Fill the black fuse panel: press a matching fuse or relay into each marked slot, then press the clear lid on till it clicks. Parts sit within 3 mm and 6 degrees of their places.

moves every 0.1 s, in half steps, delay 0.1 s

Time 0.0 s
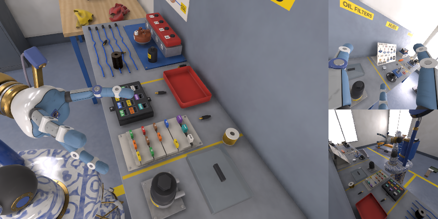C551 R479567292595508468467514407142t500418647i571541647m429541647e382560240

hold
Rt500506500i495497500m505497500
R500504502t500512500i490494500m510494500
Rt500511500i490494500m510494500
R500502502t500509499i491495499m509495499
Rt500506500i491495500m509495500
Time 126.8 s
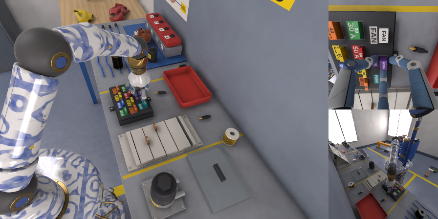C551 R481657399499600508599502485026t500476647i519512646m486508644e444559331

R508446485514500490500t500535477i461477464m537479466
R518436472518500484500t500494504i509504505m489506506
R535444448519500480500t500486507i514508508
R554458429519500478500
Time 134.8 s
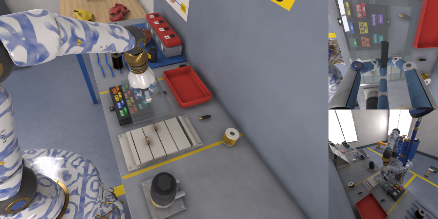C551 R484634379511599512598491484009t500489645i512509646m490505645e433545309

R422514564502498502500
R441532548
R464546529
R484546514
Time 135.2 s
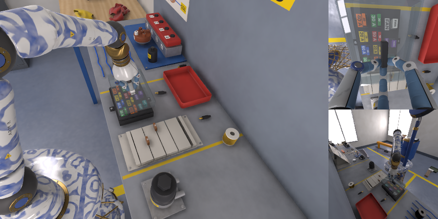C551 R471641389510599512598492485009t500489645i513509646m491505645e432546315

R495536503
R500520498
hold
hold
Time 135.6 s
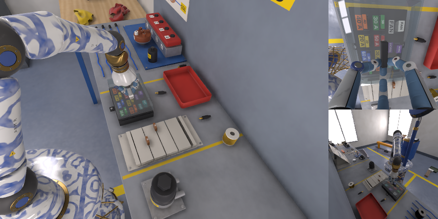C551 R471646390510599512599492485009t500489645i513509646m491505645e433547316

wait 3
R498502500502498500500
R498506500
R498508500502498498500
R498510500
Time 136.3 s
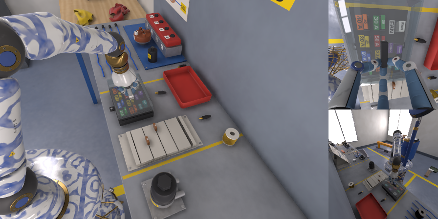C551 R471647390510599513599492486009t500489645i513509646m491505645e433547316

R498510500
R500510500
R500510500t501529479i462476463m535483468
R500510500
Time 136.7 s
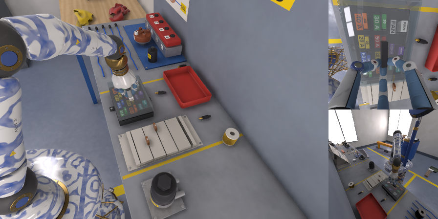C551 R470649390510599513599492486009t500489645i513508646m491505645e433548317

R500510500
R500512500
R500516500t501528479m534483469
R500522500t501528479i462475462
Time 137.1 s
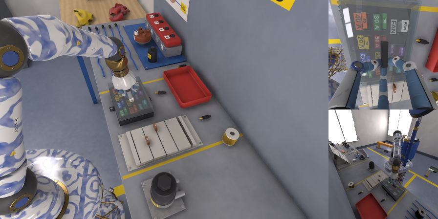C551 R470650390511598514599491486008t500490645i513509646m491506645e434548317

R500526500500500502500i462477465m534480467
R500528500
R500532500
R502500502500500500500
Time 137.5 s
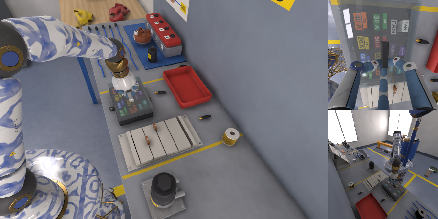C551 R470651390510598515599492486008t500491643i512510646m491506644e434548318

hold
R502502502500500500500
hold
hold
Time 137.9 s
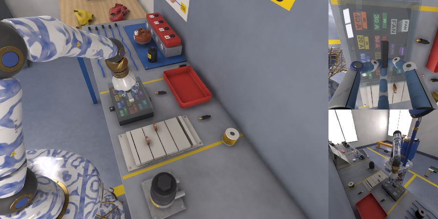C551 R470650390510598514599492486007t500490644i512510646m492506644e434548317

hold
R500500502498500500500t500521486i470480476m527484478
Rt500508496i489493494m510494494
Rt500499500i500500501m500500501
Rt500499500i501501500m499501500
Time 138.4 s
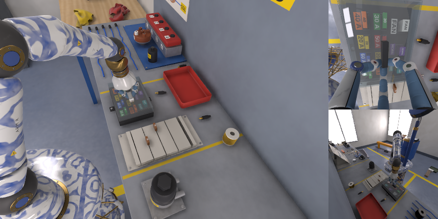C551 R470650390510599513599492486009t500489644i513510647m491506644e434548317

Rt500499499
Rt500499499i501500499m499501499
Rt500494500i505502499m495503500
Rt500484502i512504499m486507501
Rt500475503i516506500m481510502
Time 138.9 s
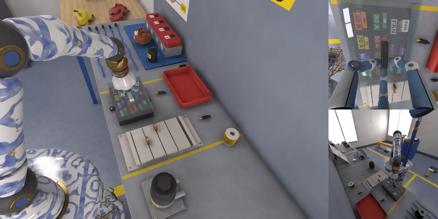C551 R471650390510599514599492486022t500483644i518513646m485509644e434548318

Rt500477503i509503501m486508503
R498494500502500500500i502500500m491505502
R498482500504500499500t500482502i503501501m489506502
R500462498508500497500t500482500i508504500m487507500
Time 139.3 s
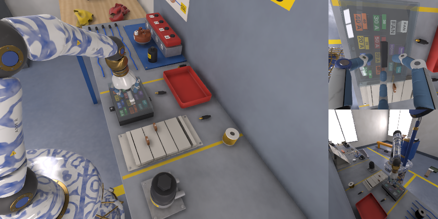C551 R470649390510598515599492486052t500462646i527516646m472516646e433548317

R499442496513500496500t500490500i513507500m488507500
R495426489515500494500t500497500i513507500m491505500
R490414483517500492500t500502500
R487410474515500492500m498501500
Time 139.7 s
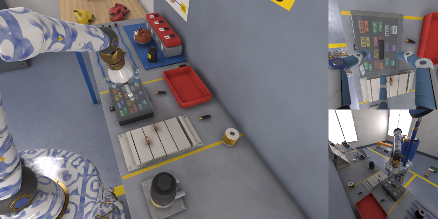C551 R470633388515595526598489485081t500450646i541523647m458524647e426542305

R482410467515500494500
R480422467511500495500
R482434467
R487450474
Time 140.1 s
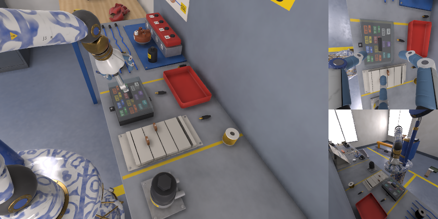C551 R466616381519592534598486483081t500451646i542524647m458524647e415539291

R490466483
R493482491
R499492496
hold
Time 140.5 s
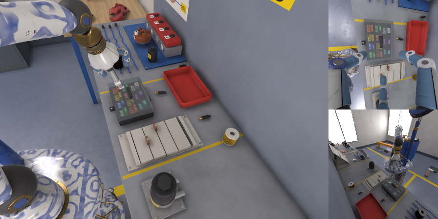C551 R464611379518592533598487484081t500451646i542524647m458524647e413539288

hold
hold
hold
hold
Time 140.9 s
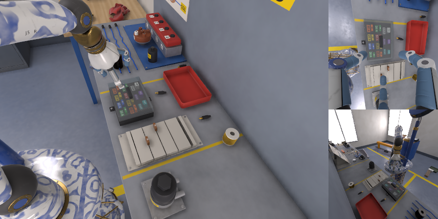C551 R464611379518592533598487484081t500451646i542524647m458524647e413539288

hold
hold
hold
hold
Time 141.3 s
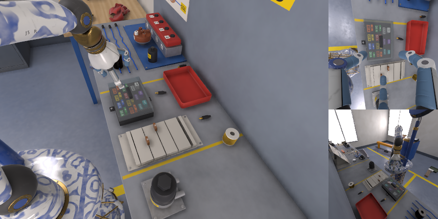C551 R464611379518593533598487484081t500451646i542524647m458524647e413539288

done
